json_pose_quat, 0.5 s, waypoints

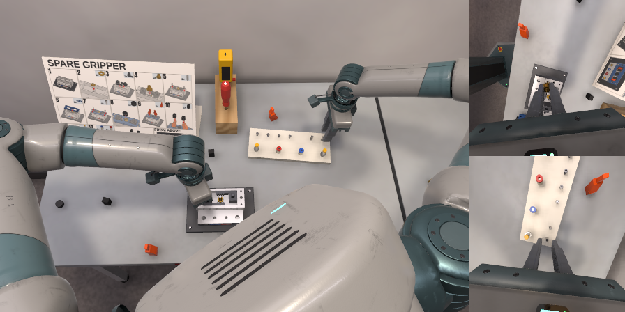R 525 -425 58, 0 0 -100, 96 -29 0, 26. L 418 18 124, 0 0 -100, 99 11 0, 14. Base. Camera 72 36 1053, 42 -15 -90, -31 -95 1
{"right": {"position": [0.525, -0.425, 0.058], "rotation": [0.000, -0.802, -0.597, -0.002], "gripper": 0.026}, "left": {"position": [0.418, 0.018, 0.124], "rotation": [0.001, -0.666, -0.746, -0.002], "gripper": 0.014}, "base": [0.000, 0.000, 0.000]}

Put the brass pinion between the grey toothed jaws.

{"left": {"position": [0.423, -0.047, 0.098], "rotation": [0.000, -0.735, -0.678, -0.002], "gripper": 0.008}}
